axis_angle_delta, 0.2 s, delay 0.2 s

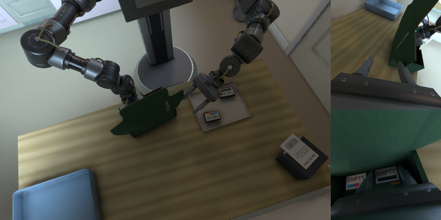R 634 -247 29, 64 11 -76, 17 -99 0, 67. L 649 -35 128, 21 -79 -57, -97 -25 0, 65. Base. Camera 945 -166 872, -38 4 -92, 31 95 -9

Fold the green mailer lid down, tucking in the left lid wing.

right position: -0.1 -0.1 -1.2; rotation: -0.14 0.96 0.25 0.4; gripper: 5.7
left position: -2.9 -5.6 1.7; rotation: 0.00 0.06 -1.00 3.9; gripper: 6.6
base: 0.0 0.0 0.0
